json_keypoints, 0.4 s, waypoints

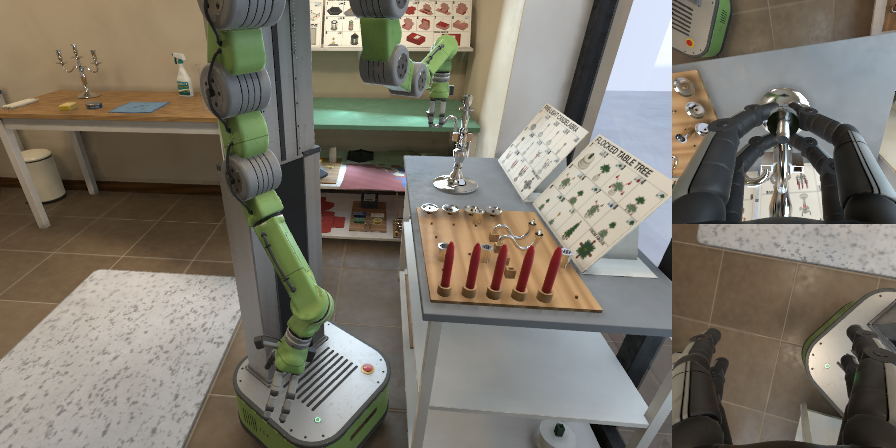R 170 -288 571, -20 -34 -92, -75 66 -8, 126, tips 18 -74 147, 18 74 147, -18 74 147, -18 -74 147. L 5 698 965, 1 -1 -100, -44 90 -1, 5, tips 19 9 146, 18 -11 146, -18 -11 146, -18 10 146. Base. Camera 701 -674 1379, -57 66 -49, 76 65 -1
{"right": {"points": [194.5, -247.3, 680.8, 225.1, -336.3, 576.5, 115.4, -240.5, 564.9], "thumb": [18.4, -73.9, 146.7], "index": [18.4, 73.8, 146.7], "middle": [-18.4, 73.7, 146.7], "ring": [-18.4, -73.7, 146.7]}, "left": {"points": [3.2, 699.1, 1085.4, -0.9, 709.4, 965.3, 9.9, 687.2, 965.6], "thumb": [18.8, 9.4, 146.0], "index": [18.4, -11.3, 146.1], "middle": [-18.4, -11.2, 146.2], "ring": [-18.4, 10.1, 146.4]}, "base": [0.0, 0.0, 0.000]}

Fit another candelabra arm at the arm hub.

{"right": {"points": [194.6, -247.9, 680.3, 225.2, -336.9, 575.9, 115.4, -241.1, 564.5], "thumb": [18.4, -73.8, 146.7], "index": [18.4, 73.6, 146.7], "middle": [-18.4, 73.6, 146.7], "ring": [-18.4, -73.6, 146.7]}, "left": {"points": [5.5, 698.5, 1080.5, 1.3, 707.8, 960.5, 10.2, 689.9, 960.5], "thumb": [18.9, -14.5, 132.1], "index": [18.4, 23.3, 123.5], "middle": [-18.4, 24.5, 123.3], "ring": [-17.4, -24.9, 124.4]}, "base": [0.2, -0.3, 0.000]}
